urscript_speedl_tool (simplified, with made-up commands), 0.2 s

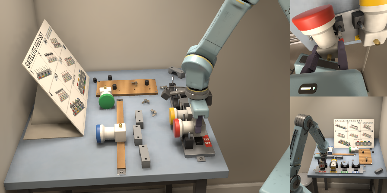R 150 614 931, 1 100 1, -6 -1 100, 43. Base. Camera 692, 0 49 87, 100 1 0

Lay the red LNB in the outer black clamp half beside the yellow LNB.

speedl(in_tool([0.001, 0.000, 0.076, 0.03, 0.01, 0.00]), a=5)
rq_move(137)
set_base([0.000, 0.000, 0.00])
